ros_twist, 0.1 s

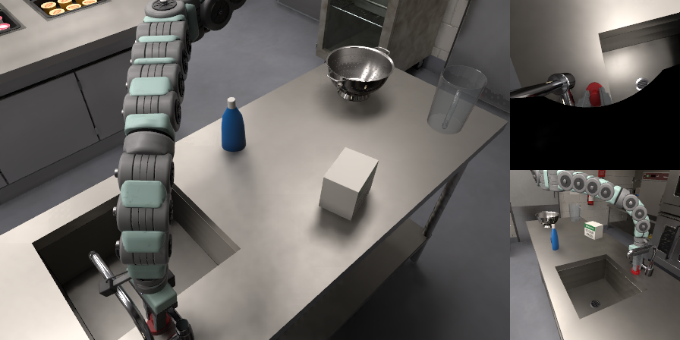R 624 413 964, 13 1 -99, 8 -100 0, 21. Base. Camera 686 854 1822, -42 -56 -72, -80 61 0

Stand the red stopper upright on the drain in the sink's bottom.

twist: {linear: {x: 0.009, y: -0.084, z: -0.002}, angular: {x: 0.00, y: 0.00, z: 0.00}}
gripper: {position: 0.018}
cmd_vel: {linear: {x: 0.000, y: 0.000}, angular: {z: 0.00}}
